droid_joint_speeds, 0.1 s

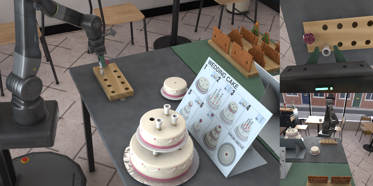R joints -46 19 106 -6 46 31, 395 232 881, 16 6 -99, 32 -95 0, 42. Torso joints 343. Base. Camera 465 -1424 1913, 6 80 -60, 100 -7 0

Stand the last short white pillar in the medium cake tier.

[0.00, 0.03, 0.01, 0.00, -0.04, 0.01, 0.81, 0.000, 0.000, 0.000, 0.00]
